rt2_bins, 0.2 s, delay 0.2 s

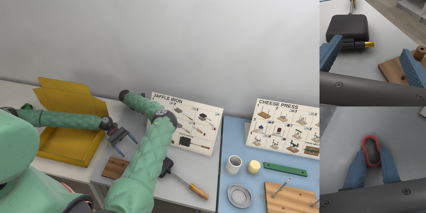R 922 186 17, 44 -32 -84, -59 -81 0, 23. L 563 62 102, -25 -93 -27, -93 31 -20, 90. Base. Camera 45 -408 1136, 61 33 -72, 46 -89 -1

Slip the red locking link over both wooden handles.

0 125 128 136 129 128 126 255 128 128 128 128 128 128 46 128 128 128
